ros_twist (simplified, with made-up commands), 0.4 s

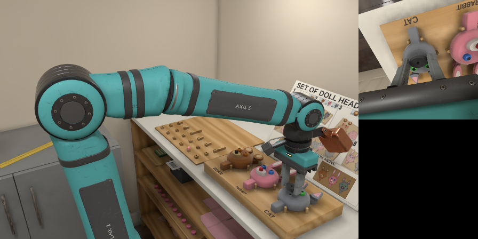R 511 14 108, 0 0 -100, -16 99 0, 37. Base. Camera -10 -617 666, 28 87 -41, 95 -32 -3

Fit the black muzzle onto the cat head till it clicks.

twist: {linear: {x: -0.001, y: 0.001, z: -0.035}, angular: {x: 0.00, y: 0.00, z: 0.00}}
gripper: {position: 0.030}
cmd_vel: {linear: {x: 0.000, y: 0.000}, angular: {z: 0.000}}
